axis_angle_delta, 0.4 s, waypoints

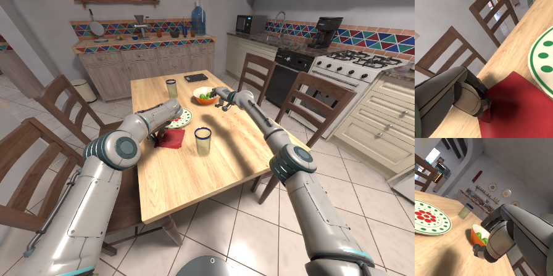R 851 -68 157, 52 35 -78, 65 42 63, 45, tips 15 18 122, 21 77 123, 4 77 123, -13 78 119, -28 80 107. L 688 248 28, 0 5 -100, 1 -100 -5, 9, tips 15 -36 122, 21 -60 122, 4 -59 123, -13 -60 120, -28 -61 108. Camera 133 -3 544, 73 -3 -69, -4 -100 0

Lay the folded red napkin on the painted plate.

right position: 0.0 0.0 0.0; gripper: 4.4; thumb: 0.0 0.0 0.0; middle: 0.0 -0.1 0.0; little: 0.0 0.0 0.0
left position: -1.0 1.8 -0.2; rotation: 1.00 -0.03 -0.01 4.1; gripper: 3.2; thumb: 0.0 1.3 0.0; index: 0.0 -1.4 0.1; middle: 0.0 -1.4 0.0; ring: 0.0 -1.4 -0.1; little: 0.0 -1.4 -0.1
